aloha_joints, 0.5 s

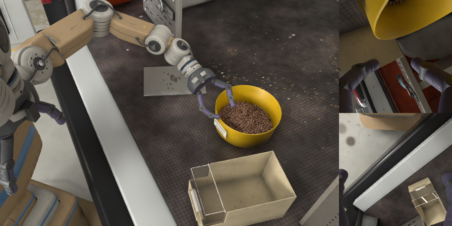R joints 164 -17 -121 53 63 107 -148, 279 49 424, 0 0 -100, 0 100 0, 126, tips 0 -74 146, 0 74 147. L joints 41 85 -45 86 -12 26 -43, 546 493 139, 80 -45 -39, 59 70 41, 43, tips 0 30 146, 0 -30 147. Torso joints 194. Camera 597 -159 888, -21 60 -77, 94 33 -1
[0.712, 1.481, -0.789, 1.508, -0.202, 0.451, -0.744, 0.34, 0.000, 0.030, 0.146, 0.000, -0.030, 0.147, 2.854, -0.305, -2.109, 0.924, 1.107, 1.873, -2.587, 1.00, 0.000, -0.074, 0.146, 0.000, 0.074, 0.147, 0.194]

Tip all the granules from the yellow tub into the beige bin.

[0.618, 1.370, -0.838, 1.404, -0.086, 0.473, -0.826, 0.19, 0.000, 0.018, 0.146, 0.000, -0.021, 0.147, 2.854, -0.304, -2.109, 0.924, 1.107, 1.873, -2.586, 1.00, 0.000, -0.074, 0.146, 0.000, 0.074, 0.147, 0.194]
